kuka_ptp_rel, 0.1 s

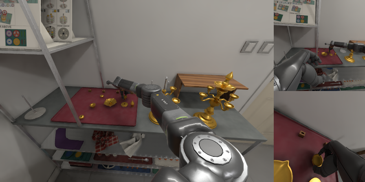R joints 77 38 -84 36 49 -67 76, 633 -526 37, 0 0 -100, 40 -92 0, 23, tips 15 20 124, 15 72 126, 7 44 66, -10 40 59, -21 40 54. L joints 82 56 -55 101 122 -62 17, 439 124 365, -30 -63 -71, -78 59 -20, 40, tips 15 -20 124, 21 -74 125, 4 -74 125, -12 -75 122, -27 -77 109. Torso joints 324. Base. Head -47 33. Camera 64 -66 584, 56 -61 -56, -73 -68 2

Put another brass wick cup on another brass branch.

R: PTP_REL {A1 0.98, A2 0.59, A3 0.33, A4 1.23, A5 -0.13, A6 -1.40, A7 -0.28}
R: GRIP(8.0)
R: SET_middle({middle_x 0.0, middle_y 0.0, middle_z -1.4})
R: SET_little({little_x -0.2, little_y 0.3, little_z -0.9})
L: GRIP(39.6)
